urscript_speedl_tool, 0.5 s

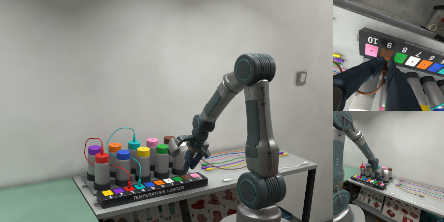R 113 595 1468, -23 93 30, -87 -5 -49, 11. Base. Camera 691, 1 22 98, 100 -3 0

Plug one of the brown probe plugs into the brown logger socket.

speedl(in_tool([0.002, 0.000, 0.004, 0.00, -0.01, -0.01]), a=5)
rq_move(255)
set_base([0.000, 0.000, 0.000])
